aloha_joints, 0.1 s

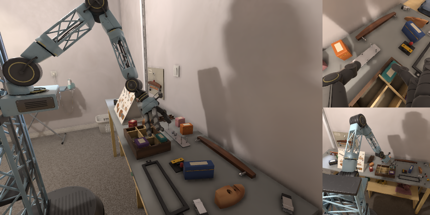R joints -2 46 -26 123 22 -19 108, 665 -334 117, 40 -52 -75, -80 -60 0, 85, tips 0 -55 176, 30 125 157, 0 53 178, -30 125 157. Torso joints 597. Camera 251 -1014 463, 48 83 -30, 86 -51 -2
[-0.028, 0.798, -0.460, 2.140, 0.380, -0.335, 1.893, 0.56, 0.000, -0.055, 0.176, 0.030, 0.125, 0.157, 0.000, 0.053, 0.178, -0.030, 0.125, 0.157, 0.597]

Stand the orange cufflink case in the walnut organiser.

[-0.171, 0.873, -0.590, 2.051, 0.571, -0.192, 1.896, 0.56, 0.000, -0.056, 0.176, 0.030, 0.125, 0.157, 0.000, 0.054, 0.178, -0.030, 0.125, 0.157, 0.597]
